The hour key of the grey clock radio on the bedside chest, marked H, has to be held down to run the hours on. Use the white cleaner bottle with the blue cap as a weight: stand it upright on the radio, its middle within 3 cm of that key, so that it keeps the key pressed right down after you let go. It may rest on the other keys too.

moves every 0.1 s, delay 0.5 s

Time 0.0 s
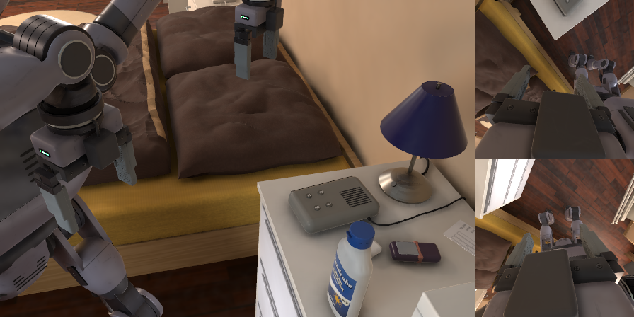C539 R454603354501600501444501417094e408564300 L510603451500600500445501417094e461568501

hold
L503500490499500499500
L509501474498500496500
L513502459497500494500
L516502450495500493500
L518501447494500491500
L518501446493500490500
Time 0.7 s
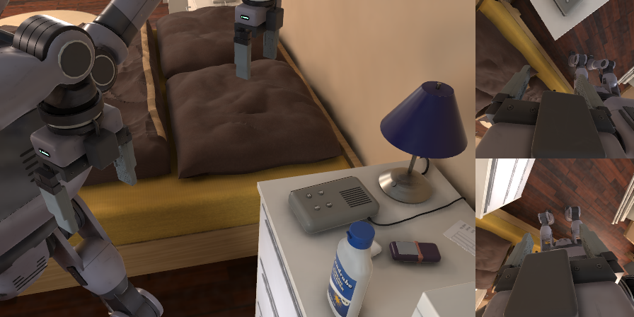C539 R454603354501600501444501417094e408564300 L510603451500600500445501417094e461568501

L518501445492500489500
L519501445492499489500
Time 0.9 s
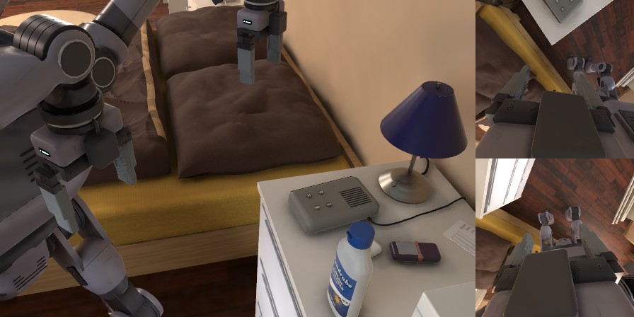C539 R454603355501600500444501417094e408564300 L511604446503600499445501417094e462565498

L519501446492499489500
L519502446493500489500e517497471
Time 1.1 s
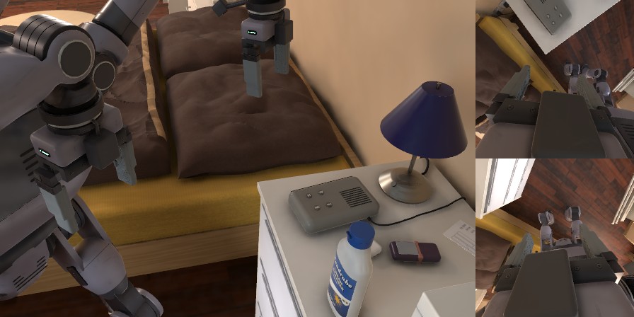C539 R454603355501600500444501417094e408564300 L515604432509599495445501417094e465560493

L519504446493500489500e524507473
L520507447493500490500e526513473
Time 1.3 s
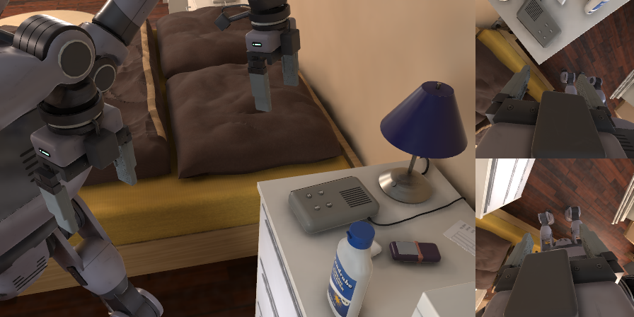C539 R454603354501600500444501417094e408564300 L519605421517598490445501417094e468556486

L521510450493500490500e525516472
L522513454494500491500e523518472
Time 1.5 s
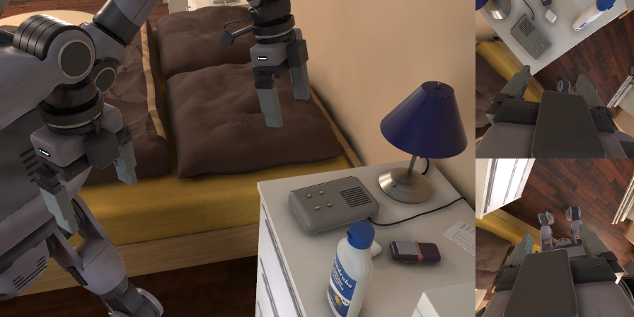C539 R454603354501600500444501417094e408564300 L523605409524596485446501416094e470553480

L521516462495500493500e518514474
L519519474496500494500
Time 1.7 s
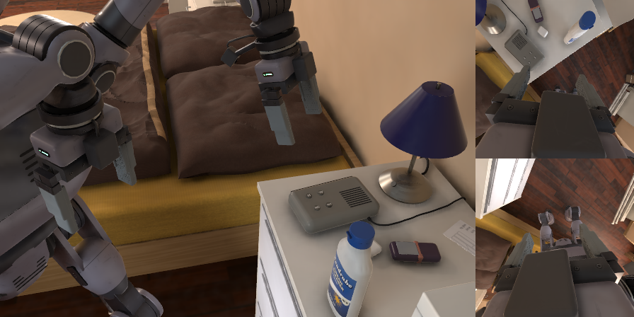C539 R454603354501600500444501417094e408564300 L526605400530594482445501416094e474551473

L514517485497500496500
L509513492498500498500
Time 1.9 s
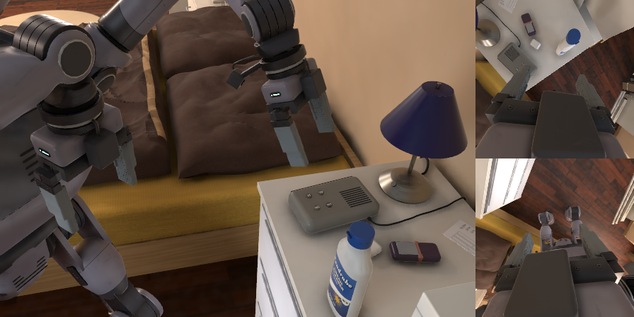C539 R454603355501600500444501417094e408564300 L530607388536590477445501416094e480554466

L505507497
L502503499
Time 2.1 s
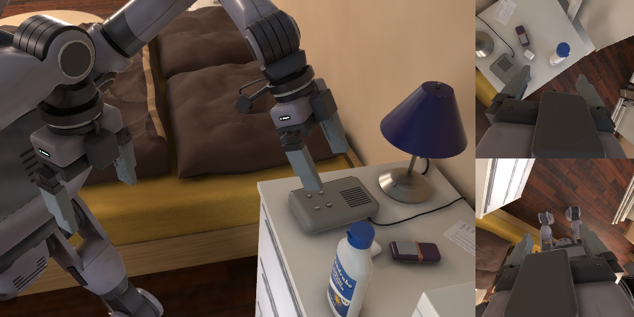C539 R454603354501600500444501417094e408564300 L535611376543586473445501416094e485558460

hold
hold
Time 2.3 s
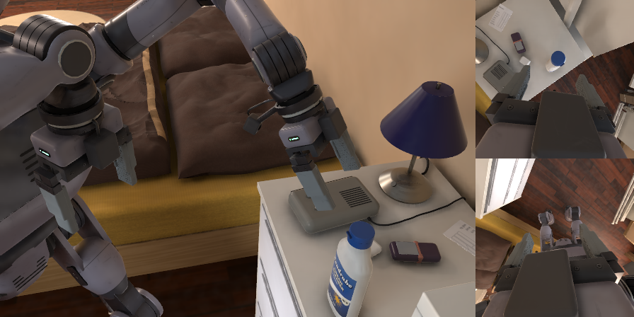C539 R454603354501600500444501417094e408564300 L539615371546584471445500416094e487560455

L505508496
L510517492
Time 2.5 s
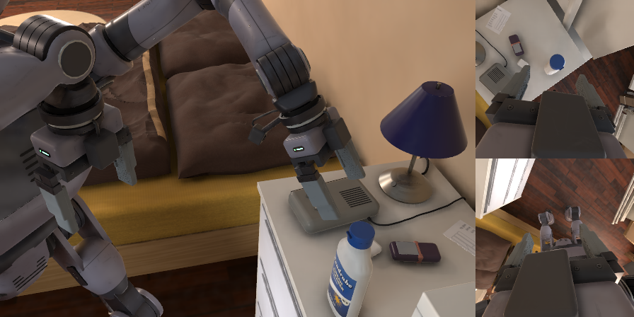C539 R454603354501600500444501417094e408564300 L540617369546583470446500416094e489561453

L513524489
L514525489e510516485
L514524489e512522487
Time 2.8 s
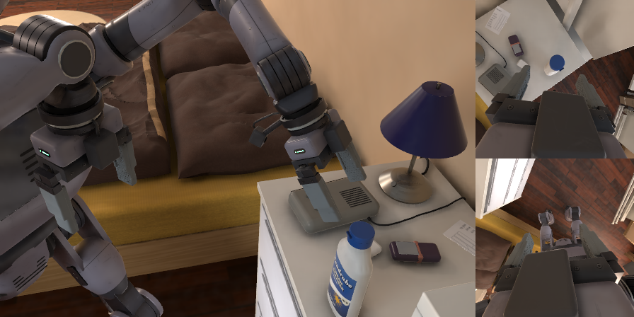C539 R454603354501600501444501417094e408564300 L541618369547583469445500416094e489561452

L513523490500500499460e512526490
L510519492500500499460e510523493
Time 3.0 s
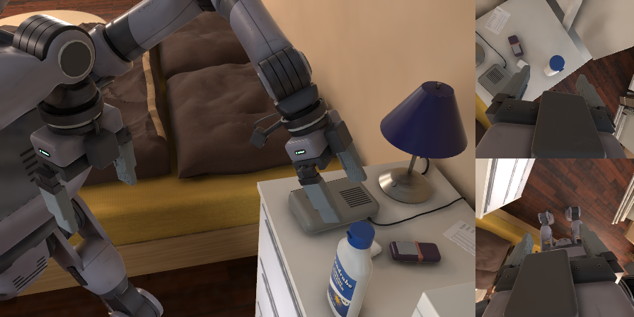C539 R454603355501600500444501417094e408564300 L541619368547583469445500416094e489562451

L508514494500500500460e507518495
L504507497500500500460e504510497
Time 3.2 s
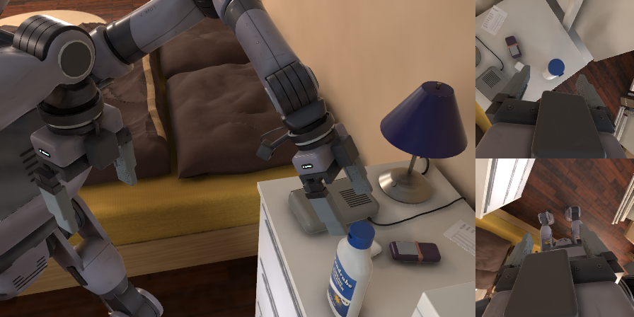C539 R454603354501600501444501417094e408564300 L544624366547583469446500416094e491564448

L501502499500500500460
L500500501500500500490
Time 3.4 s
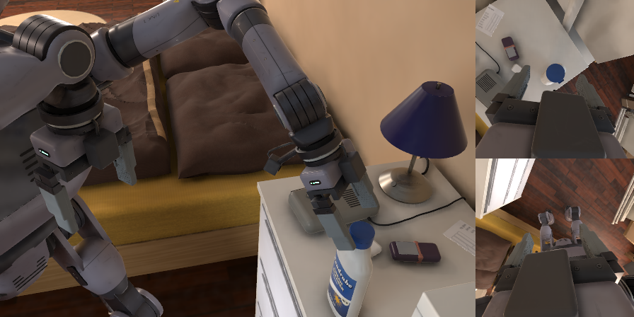C539 R454603354501600500444501417094e408564300 L547629363546583469445500416094e493569445

L500500501500500500490
L500500500500500500490
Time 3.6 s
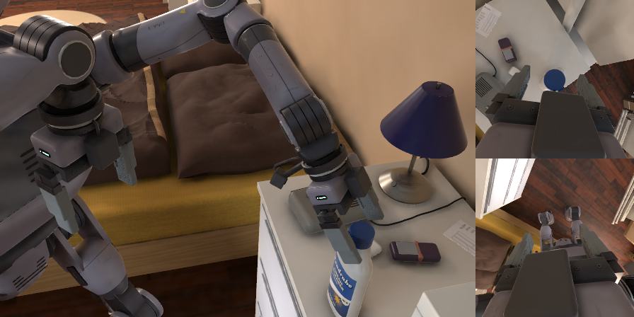C539 R454603354501600501444501417094e408564300 L550634361547583470445500416083e496574443

hold
hold
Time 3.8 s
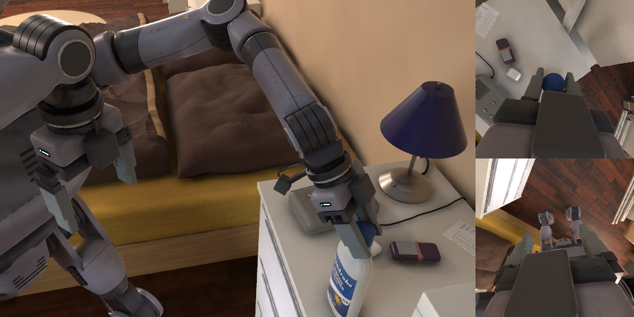C539 R454603355501600500444501417094e408564300 L551636360547583469446500416044e497577442

hold
hold
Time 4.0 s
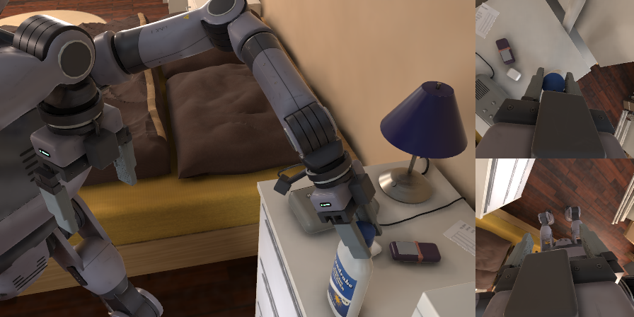C539 R454603354501600500444501417094e408564300 L551636360547583469445500416043e497577443

hold
L500490500
L500479501
L500464503
L497456510
L495461524500499500500
L492471537500498500500
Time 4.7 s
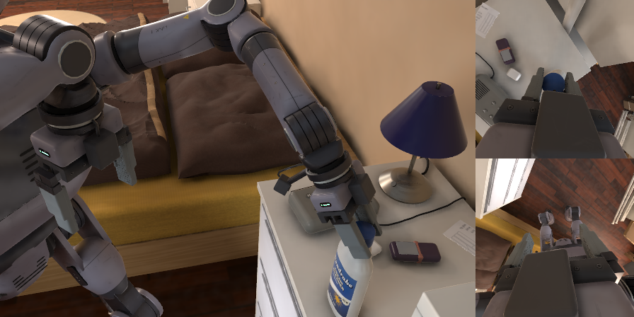C539 R454603354501600501444501417094e408564300 L551636360547583469445500416043e497577442

L491486546500498500500
L491495549500498500500
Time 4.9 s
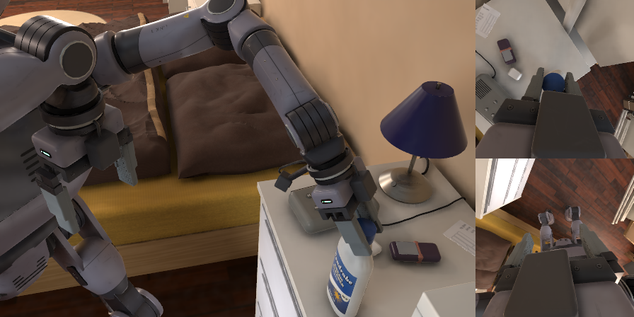C539 R454603354500600501444501417094e408564300 L551633361546583470445500416043e496575443

L490501550500498500500e490512547
L490501550500498500500
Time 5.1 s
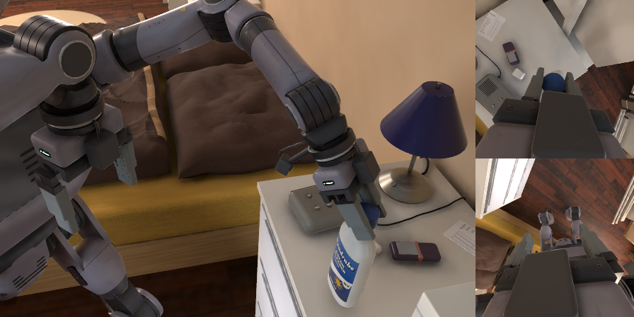C539 R454603354501600501444501417094e408564300 L550624363547583470445500416043e495572445

L490501550500498501500
L490500550500498501500
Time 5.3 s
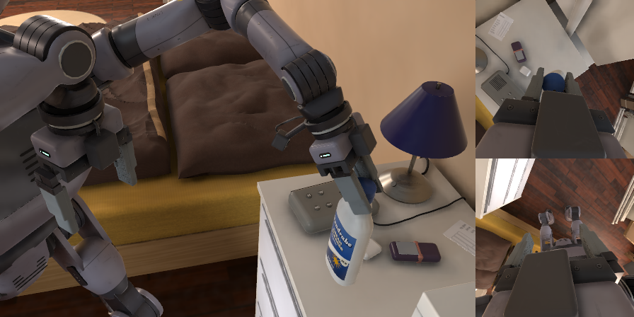C539 R454603354501600501444501417094e408564300 L549618371547583470447500415043e493569453

L490501548
L491501545500498500500
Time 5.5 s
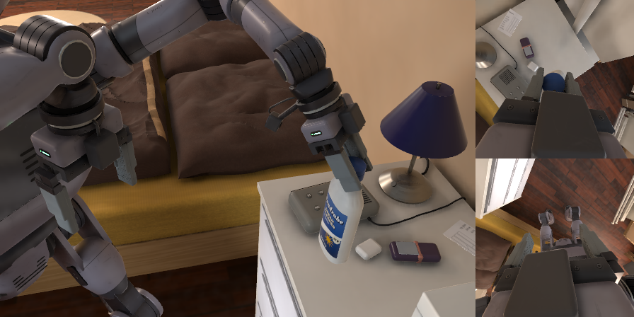C539 R454603354501600501444501417094e408564300 L547617381548583471448500415043e491570463

L492501539
L493500530
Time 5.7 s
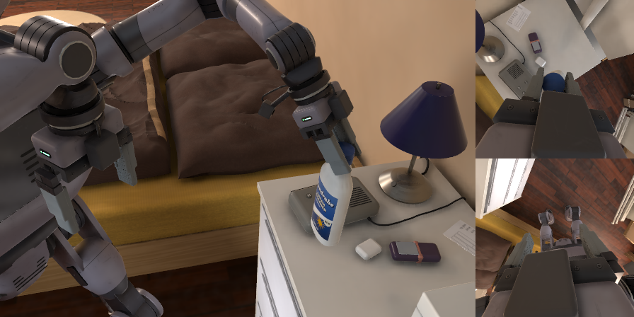C539 R454603354500600501444501417094e408564300 L546617392548583471449500414043e489573474

L495500522
L497499515
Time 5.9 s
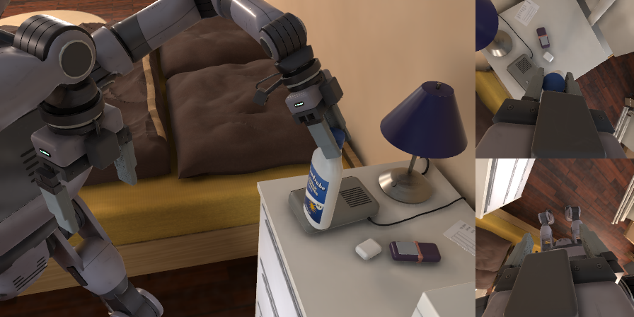C539 R454603354501600501444501417094e408564300 L544618403548583472450500413043e485577483

L498498507
hold
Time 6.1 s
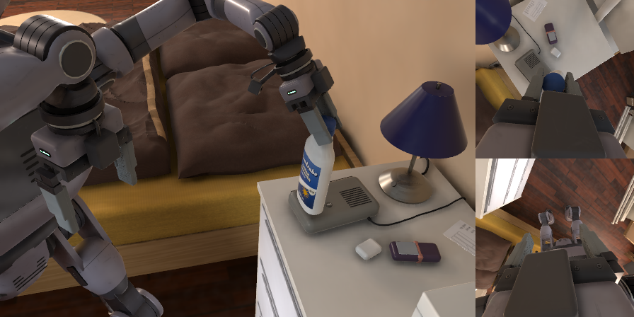C539 R454603355501600501444501417094e408564300 L542618411549583472451499413043e481583491

hold
hold
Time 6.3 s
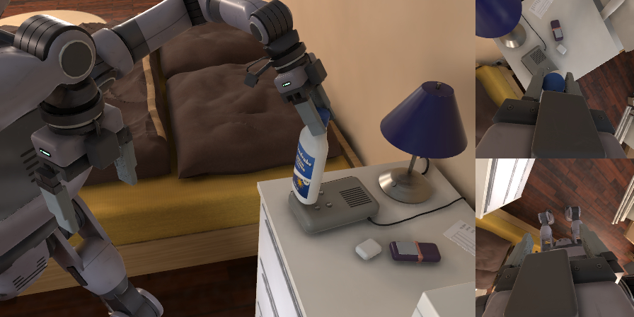C539 R454603355501600501444501417094e408564300 L541618420549583472452499412043e477588496

hold
hold
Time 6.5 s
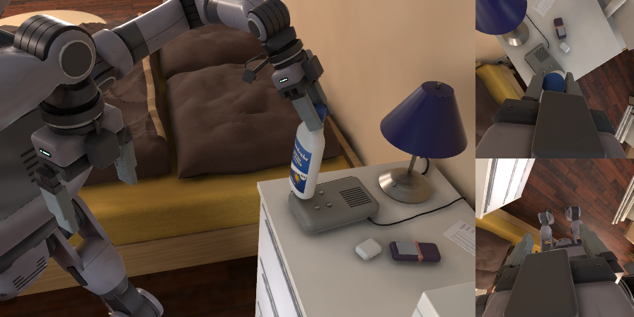C539 R454603355501600501444501417094e408564300 L540619424549583473452500412043e476590498

hold
L499497500
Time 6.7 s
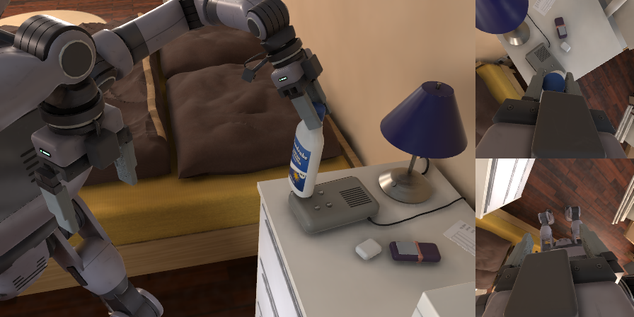C539 R454603355501600501444501417094e408564300 L540619424549583473452500412043e476591499

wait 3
L500503500500500498500
L500508499499500496500
L499510499498500497500
L498508500498500498500
L498507500
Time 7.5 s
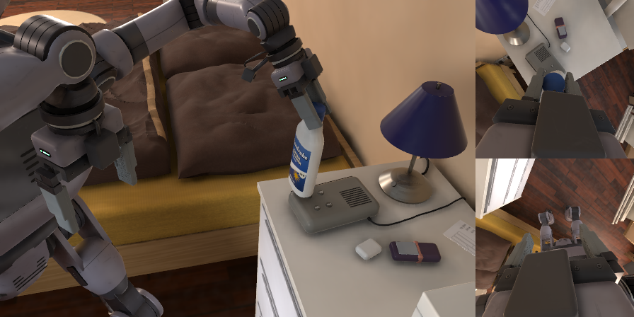C539 R454603355501600500444501417094e408564300 L540619424549583473452500412043e476591499

L499507500
hold
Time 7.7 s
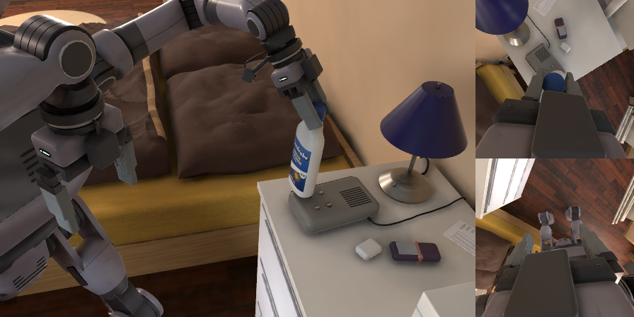C539 R454603354501600501444501417094e408564300 L540619424550582473452500412043e475591499

hold
hold
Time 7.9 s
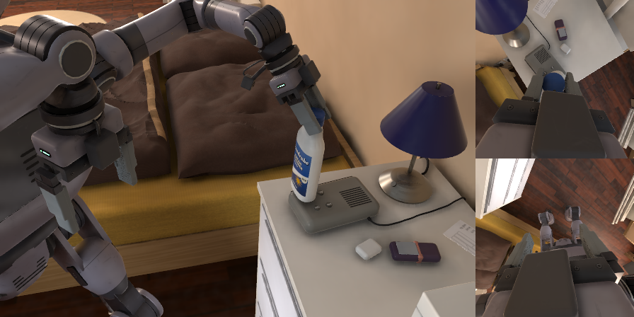C539 R454603355501600500444501417094e408564300 L540622424552580471452500412043e475593500

L500505500500500501540
L500504500500500501540
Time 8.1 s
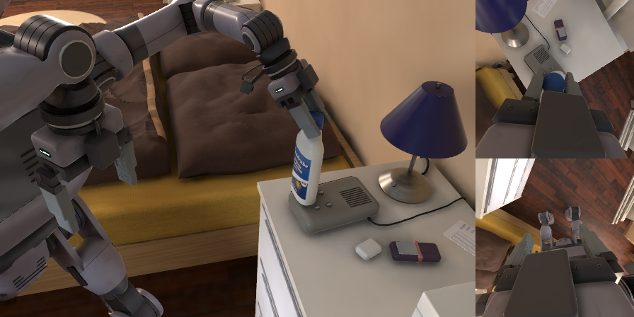C539 R454603355501600501444501417094e408564300 L540623424553579471452500412043e474595501

L500503500500500501540
L500503500500500501540
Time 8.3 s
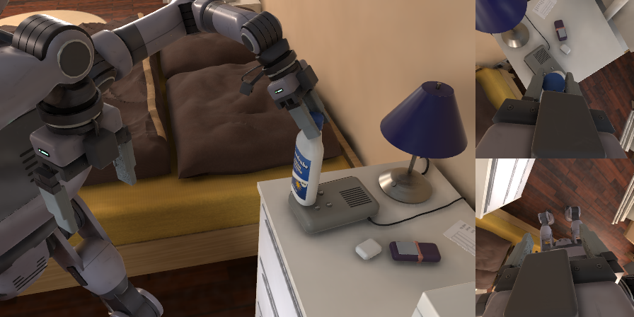C539 R454603355501600500444501417094e408564300 L540624424554579471452500412043e474595501

L500502500500500501540
L499500500
hold
L499498500
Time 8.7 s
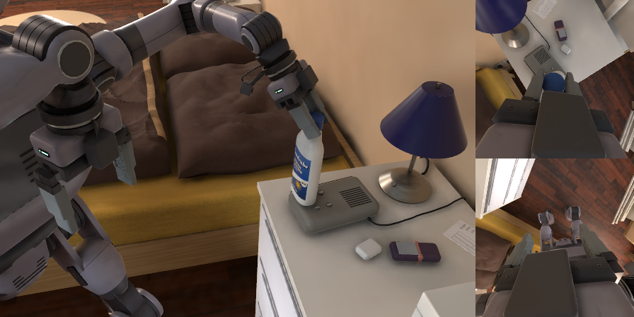C539 R454603354501600501444501417094e408564300 L540624424554579471452500412043e474595501

L496493502
L491486505
